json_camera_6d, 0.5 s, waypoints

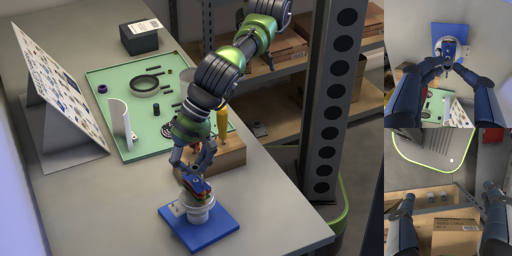R 264 -234 2239, -2 86 51, -92 19 -35, 126, tips 0 -75 146, 12 74 147, -12 74 147. L 5 87 1245, 7 76 64, -86 37 -35, 15, tips 0 17 145, 12 -15 147, -12 -15 147. Base. Camera 1902, -4 -77 -63
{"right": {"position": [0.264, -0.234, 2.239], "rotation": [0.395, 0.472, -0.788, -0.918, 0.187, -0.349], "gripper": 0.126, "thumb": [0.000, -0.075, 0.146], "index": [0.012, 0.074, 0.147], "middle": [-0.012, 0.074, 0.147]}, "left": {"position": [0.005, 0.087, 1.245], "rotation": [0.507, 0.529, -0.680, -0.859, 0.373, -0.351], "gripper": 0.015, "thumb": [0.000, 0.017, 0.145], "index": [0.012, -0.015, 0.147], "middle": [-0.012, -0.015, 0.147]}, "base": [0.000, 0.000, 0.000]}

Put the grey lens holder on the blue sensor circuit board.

{"right": {"position": [0.264, -0.234, 2.239], "rotation": [0.389, 0.471, -0.791, -0.921, 0.183, -0.344], "gripper": 0.126, "thumb": [0.000, -0.075, 0.146], "index": [0.012, 0.074, 0.147], "middle": [-0.012, 0.074, 0.147]}, "left": {"position": [0.006, 0.110, 1.261], "rotation": [0.508, 0.534, -0.676, -0.859, 0.370, -0.353], "gripper": 0.000, "thumb": [0.000, 0.013, 0.144], "index": [0.012, -0.011, 0.146], "middle": [-0.012, -0.011, 0.145]}, "base": [0.000, 0.000, 0.000]}
